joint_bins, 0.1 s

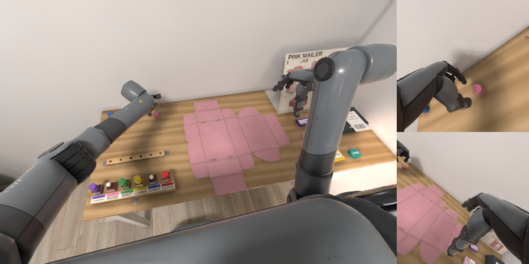R joints 6 16 23 138 26 -111 -2, 436 -381 321, 0 0 -100, 100 0 0, 96, tips 17 -13 122, 29 106 123, 6 107 125, -18 107 121. L joints 53 17 -57 46 33 -49 47, 728 112 62, -10 0 -100, -100 -1 10, 21, tips 17 -20 123, 26 -72 125, 6 -44 75, -13 -40 67. Torso joints 768. Base. Camera 119 -15 711, 54 -12 -83, -21 -98 0

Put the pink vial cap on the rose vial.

128 128 128 128 128 128 128 255 128 128 128 128 128 128 128 128 128 128 128 128 128 128 128 127 128 129 128 57 128 128 128 128 128 128 128 128 128 128 128 128 128 128 128 128
